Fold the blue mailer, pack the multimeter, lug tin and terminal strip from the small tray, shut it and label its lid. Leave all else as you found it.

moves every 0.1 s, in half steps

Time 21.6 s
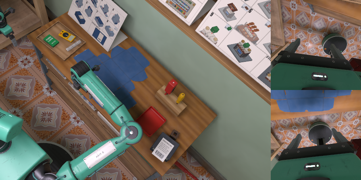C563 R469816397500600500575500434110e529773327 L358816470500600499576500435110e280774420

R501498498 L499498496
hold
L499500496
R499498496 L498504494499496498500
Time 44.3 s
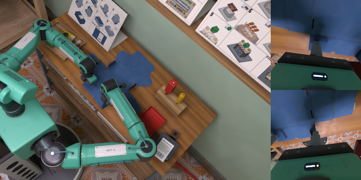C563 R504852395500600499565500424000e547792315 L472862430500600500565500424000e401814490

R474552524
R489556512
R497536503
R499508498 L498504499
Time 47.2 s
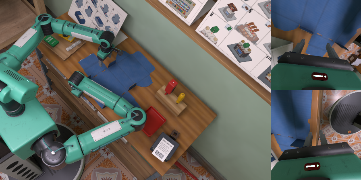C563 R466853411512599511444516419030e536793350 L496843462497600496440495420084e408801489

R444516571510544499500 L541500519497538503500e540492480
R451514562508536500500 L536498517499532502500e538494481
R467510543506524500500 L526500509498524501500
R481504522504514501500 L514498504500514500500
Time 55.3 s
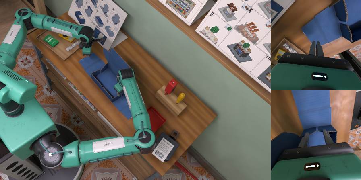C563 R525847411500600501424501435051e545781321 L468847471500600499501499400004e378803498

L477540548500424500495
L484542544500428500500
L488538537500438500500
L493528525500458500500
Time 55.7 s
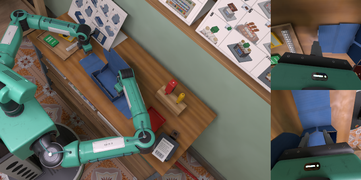C563 R525847411500600501424501435051e545781321 L462856482500600499557500418000e371807498

L498514513500476500500
L501506504
hold
L502500499
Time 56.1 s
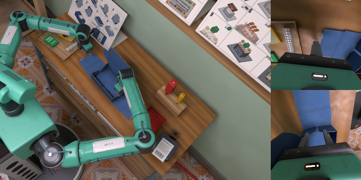C563 R525847411500600501424501435050e545781321 L462858484500600499565499424000e370808498

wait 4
L504498499
hold
L504500499
hold
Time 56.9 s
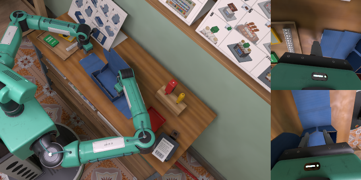C563 R525847411500600501424501435050e545781321 L462858484500600499565499424000e371808498

L502500499
L501504498
L499522490
L496540480500498500500e498512499
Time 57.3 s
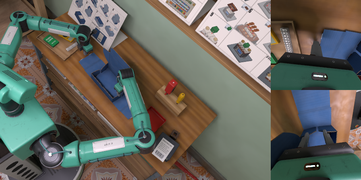C563 R525847411500600501424501435051e545781321 L462860483500600500565499424000e371809498

L499530482
L504510486
L509502489
L511500488
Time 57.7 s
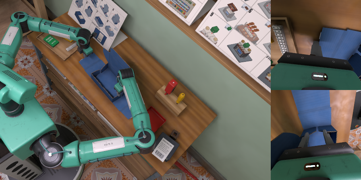C563 R525847411500600501424501435051e545781321 L462864480500600500566500425000e371810497

L510490491
L509478489494500495500
L513466486483500484500
L514464483469502474500
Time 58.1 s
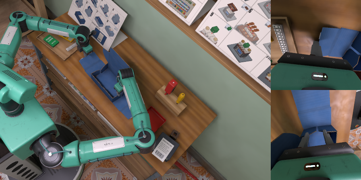C563 R525847412500600501424501435050e545781321 L463860479504600495566493425000e370809498

L515468481461502466500
L519470478458500464500
L522474475458500462500
L525476472458500462500
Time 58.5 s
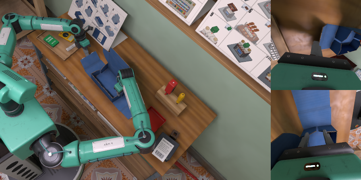C563 R525847412500600501424501435050e545782321 L467853475532588464558452434000e359813497

L526478469458500462500e468528491
L526484469461500466500e476530490
L520508477477500480500e491528492
L514532485e505522494
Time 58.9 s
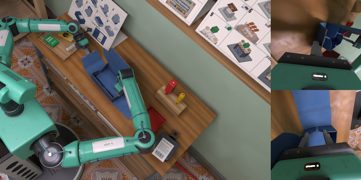C563 R525847411500600501424501435051e545782321 L471853470547570446546429447000e353819495

L511542488501500502500e512516497
L509540489503500503500
L508516491
L507490494502500499514
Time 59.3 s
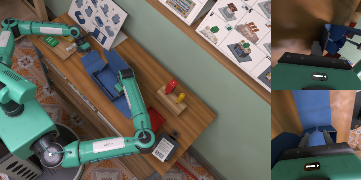C563 R525847411500600501424501435051e545781321 L473858468546571447547430446000e355822494

L508474491498500499500
L509470489494500495532
L513472486491500492500
L519474480488500489517
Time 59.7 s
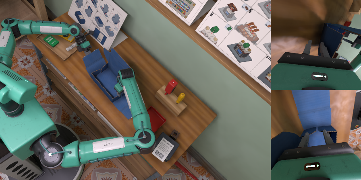C563 R525847411500600501424501435051e545781321 L474853466548568445545427449032e355822494

L528478469486500487500
L536482458486500487500
L541488455493500492500
L543490456503500495494
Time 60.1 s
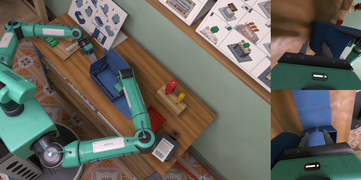C563 R525847411500600501424501435051e545781321 L482849458554559440538419455049e360825494

L546488464518500497500e550484506
L547486474532498497500
L542488481543496498500
L542494479544494500503
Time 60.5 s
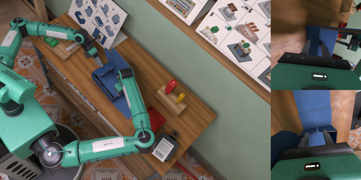C563 R525847411501600501424501435051e545781321 L489846454556569454537429440040e368820495

L536498481534494501500
L521498492521496500500
hold
hold
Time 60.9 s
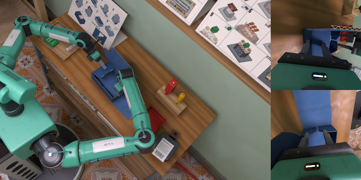C563 R525847412500600502424501435051e545781321 L494845452557576467539440430043e375817496

hold
L510508499509498502500
L516514499516498504497
L515516502524494505500
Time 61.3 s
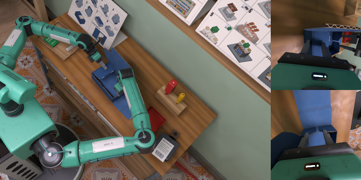C563 R525847412500600502424501435051e545781321 L495847452556579474541447426042e377816496

L515518502530490504497
L513522500533488505500
L512524499533488505497
L510528499533486507500
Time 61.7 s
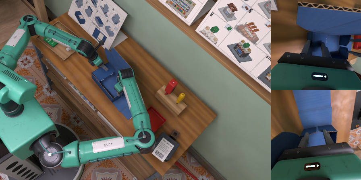C563 R525847411500600501424501435051e545781321 L496849453554584495548465420039e384813495

L510530499531486508497
L508534498530486510500e549494490
L505536496529484512500
L503534497526484511500
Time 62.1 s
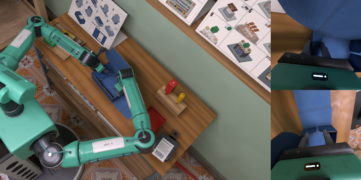C563 R525847411500600501424501435051e545781321 L496854453547586521558488420037e394811493

L501534496522486510496
L495530497512490507500
L489526497503496503490
L486518502501500502484
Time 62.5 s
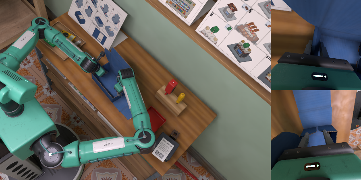C563 R525847411500600502424501435051e545781321 L495859453541585534564500424028e399812491

L489512505499500502490
L494506502498500501490
L498502501500498500489
hold
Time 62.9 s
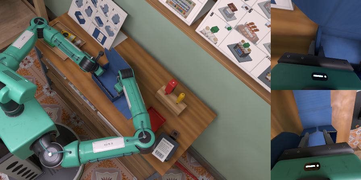C563 R525847411500600501424501435051e545781321 L493860455541585534565500424009e397812492

L503504495
L503512495500500500500
L503524497501500498500
L504532499503500497497
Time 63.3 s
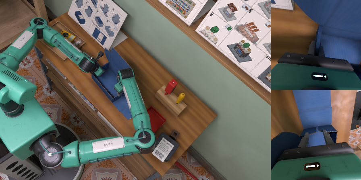C563 R525847411500600502424501435051e545781321 L493861455542584535564500423009e397813492

L504536499503500497505
L504544501505498494500e499520496
L506550500506500492500e497522497
L507548502508500491500
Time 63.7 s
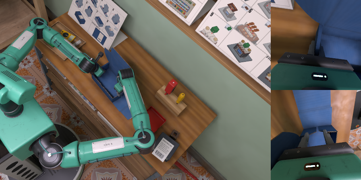C563 R525847411500600502424501435052e545782321 L493861455542584535565500424010e397813492

L505546503508500491510
L505546503508500491503
hold
hold
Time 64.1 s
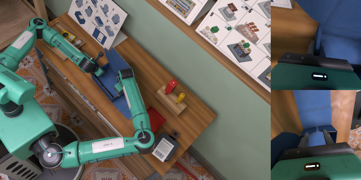C563 R525847411500600502424501435052e545782321 L493862455542584534564499423013e397813492

hold
hold
R498504492 L502526501506498498494
R501476489496498501486 L500512500501498504500
R506468471498480501500 L493508506
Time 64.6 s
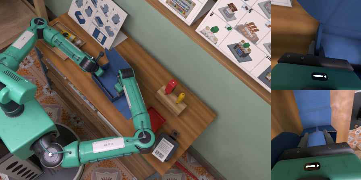C563 R525845411500600500424500435046e545781321 L493862454539587532564500423010e397813492

R513472450500460500482 L484508517
R518492447499442498500 L478508523507498494497
R521506456499432498490e505504459 L478508523505500496497
R520512463500428500500 L480510523505502496497
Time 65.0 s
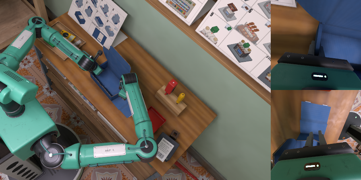C563 R529843400500600500455500411018e546781310 L490862457539586533565500424009e393812493

R523514464500426500492 L480508523505500496497
R523520466500426500500 L481510520503500497497
R525526472500426500497 L481510520
R527534478500426500500 L483510520
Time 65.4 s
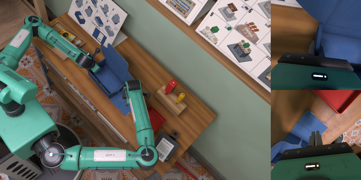C563 R535847393500600500509500400004e547784302 L486862461539586533565499424009e388812495

R528540483500428500495e501516483 L484508517
R527542486500432500500 L486508517
R524536491500442500500 L487508514
R515526494500460500500 L491508511
